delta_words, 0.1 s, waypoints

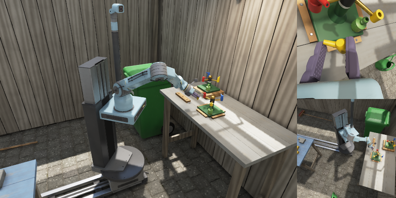R 381 702 1341, 82 54 -17, 20 -55 -81, 33. Base. Camera 832, 0 48 88, 100 0 0

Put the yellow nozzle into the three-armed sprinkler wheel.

R right 48 up 13 near 47 tipaway 21 cw 11 tipright 12 close 9 B500500500
